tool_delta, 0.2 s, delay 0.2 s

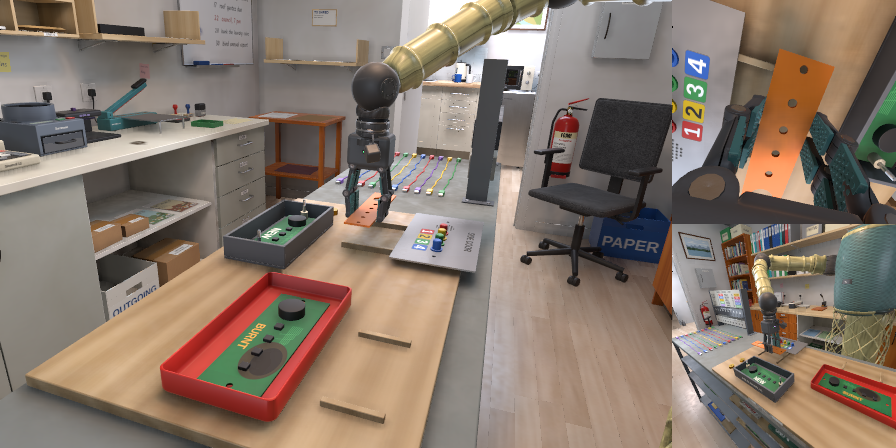R 71 283 873, -1 100 1, -94 -1 34, 49. Camera 367, 1 34 94, 100 -3 0

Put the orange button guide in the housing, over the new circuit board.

R540554482501500499494
